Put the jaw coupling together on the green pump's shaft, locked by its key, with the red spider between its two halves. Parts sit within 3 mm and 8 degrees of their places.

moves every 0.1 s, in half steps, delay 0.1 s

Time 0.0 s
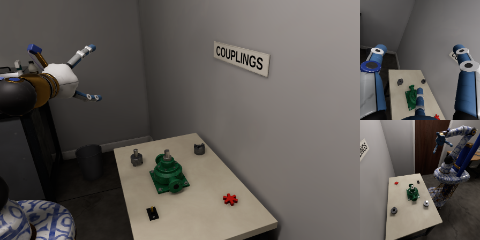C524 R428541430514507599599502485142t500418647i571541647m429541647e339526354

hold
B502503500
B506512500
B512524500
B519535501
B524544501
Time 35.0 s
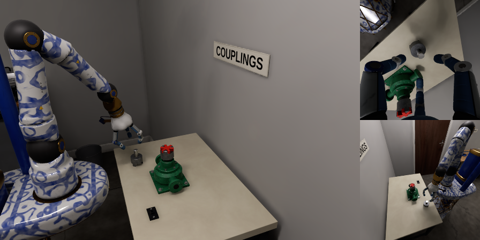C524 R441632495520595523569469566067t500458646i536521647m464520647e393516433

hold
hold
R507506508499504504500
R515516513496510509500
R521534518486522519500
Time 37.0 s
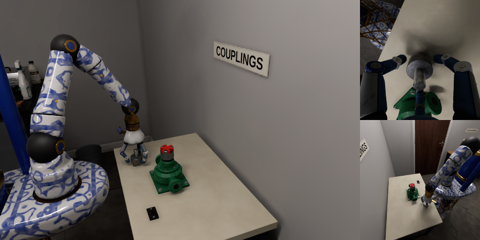C524 R444657500500600500591500542063t500461646i534520647m466520647e400530476

Rt500505500i496497500m504497500
Rt500505500i496497500m504497500
Rt500505500i496497500m504497500
Rt500499500i495498500m505498500
Rt500499500i495498500m500500499
Rt500507498i493496497m508496497
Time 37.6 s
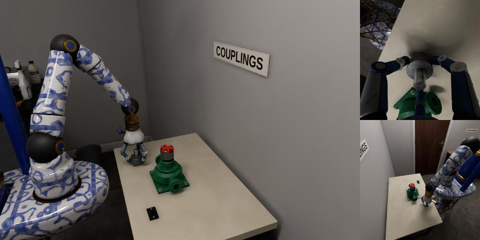C524 R444656500500600501591500543051t500465647i528516647m471517647e400529476

Rt500514496i485492494m516491494
R501496498t500519494i479488490m522487491
R501488498
R501474498t500517494
R501460498500502500500
R509444492500510500500
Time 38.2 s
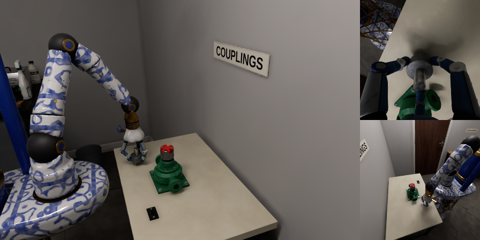C524 R445653500500600500591500542047t500468646i527515646m472517646e399529475

R519426484500518500500
R528420476500526500500
R536424472500534500500
R539432467500538500500e492486470
R543434465500538500500e496490475
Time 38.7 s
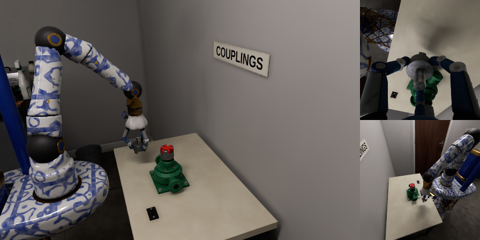C524 R451635494500600501598500521047t500468646i527515646m472517646e396522463

R546438462500536500500e502492477
R550442459500536500500e507496480
R554446457500536500500i479490491e511498488
R556450454498538499500e515500496
R557456453498538499500e518504506
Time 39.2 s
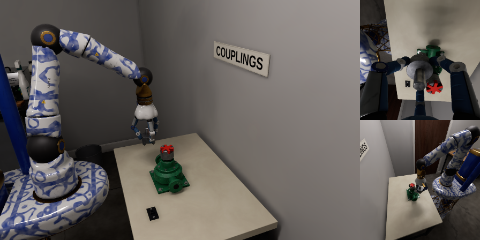C524 R465620483500600502599500487047t500468646i527515646m472517646e396520457

R558464451500536500500e524510515
R561476451500532500500e533514522
R561488451500526500500
R547498463500516500500
R531502475498508499500
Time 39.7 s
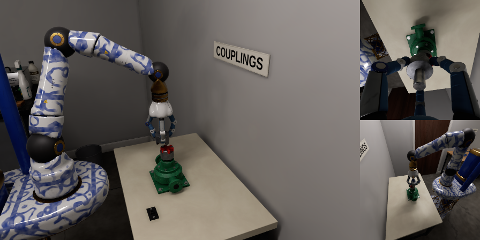C524 R481614471499600502591501459047t500468646i527516646m472517646e404523462

R514502488
hold
hold
hold
hold
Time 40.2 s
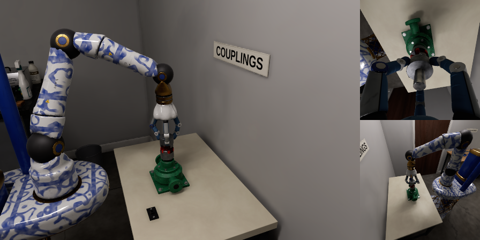C524 R483615468500600501590501457047t500468646i527516646m472516646e407524464

R498500503498500499500
R496504505494498498500
R498508503494498498500
R499508502496500499500
R500508500
R500506500
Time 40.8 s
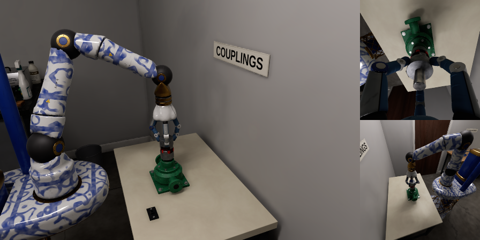C524 R483617469501600498591498458047t500468646i527516646m472516646e407525465

R500508500
R500510500
R500508500
R498506499
Rm522488490
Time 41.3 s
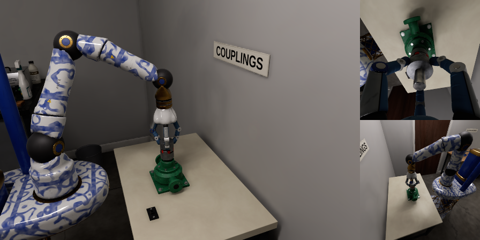C524 R483621469501600497591498458047t500468646i527516646m472516646e408526467

hold
R500498500
hold
R500502500t500512496i484492494m517490493
Rt500504499i495497499m506497499
R500500500t500499500i501500500m499500500
Rt500499500i501501500m499500500
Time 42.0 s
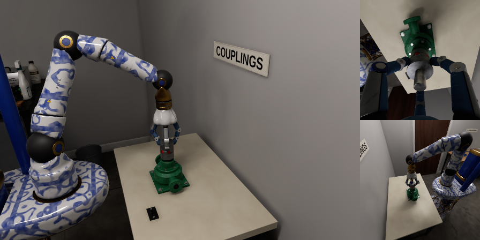C524 R483621469501600497591498458050t500467646i528516647m471518647e408526467

Rt500498500i501501500m499501500
Rt500498500i502501500m499501500
Rt500494500i505503500m496503500
Ri505503500m495502500
Ri504502500
Rm498500500
hold
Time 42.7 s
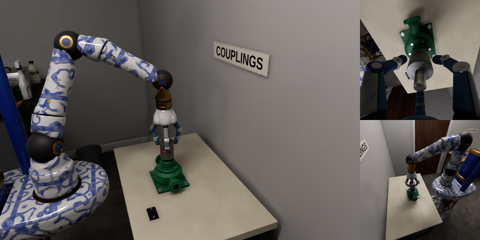C524 R483621469501600497591498458062t500461646i533520647m466520647e408526467

Ri501500500
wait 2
R500494500
R500486500
R500472500
R498458499
R497444498502500494500
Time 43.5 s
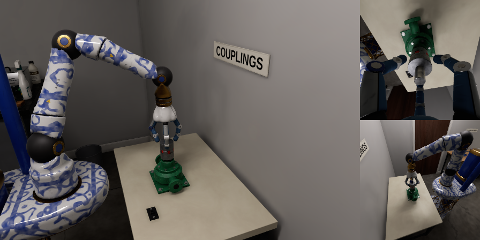C524 R483617469501600497591498458064t500460646i534520647m465520647e407525466

R492434497507500488500
R485434494510500480500
R478440489511500475500
R471456489509498477500
R473470490509498482500e511504285
